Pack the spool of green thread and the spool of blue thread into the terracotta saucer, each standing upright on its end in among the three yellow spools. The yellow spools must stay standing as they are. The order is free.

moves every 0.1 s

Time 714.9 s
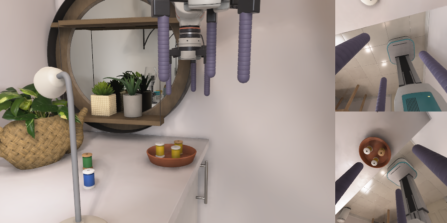C511 R518530479500600500526500597116e599426439 L515511366500600500526500597116e545446272

R501499499500500500488 L501499499
R497500495500499500500
R490502488500497500477
R481504480500494500500
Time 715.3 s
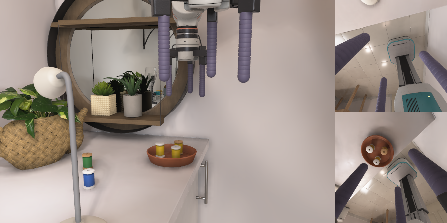C511 R514531476500600500523500597093e597427438 L516511366500600500526500597116e545445272

R474505474500491500484
R469507469500490500500
R467508465500490501488
R466509464500490501500
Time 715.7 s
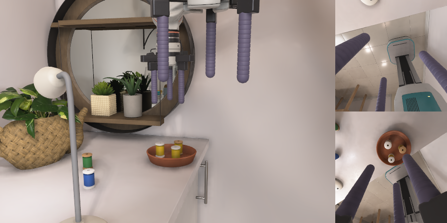C511 R500535462500600500508500600070e588432435 L515511366500600500526500597116e545445272

R465509464500490501488
R465510464500491501500
R466510465500491501500
R466511465500490501500
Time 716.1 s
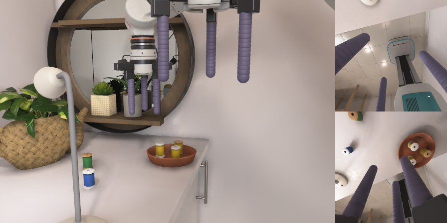C511 R483540446500600500493500600058e576441430 L515511366500600500526500597116e545445272

R465512465500490501500
R466514465500490501500
R466515465500490500500
R468515468500491501500
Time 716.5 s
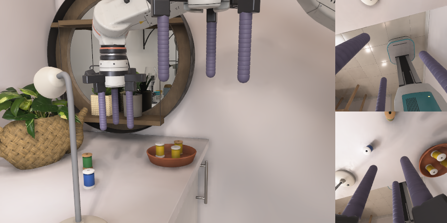C511 R467546430501600500477500597058e564455424 L515511366500600500526500597116e545445272

R472516471499492501500
R475517474499492501500
R479520479500493501500
R484520483500495501500
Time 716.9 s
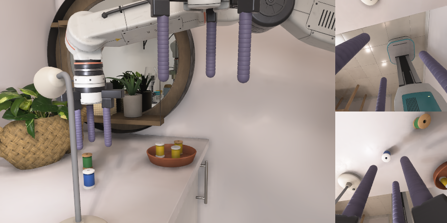C511 R456555420501600500467500594058e554475420 L515511366500600500526500597116e545445272

R491517490
R497512496
R501505499
hold
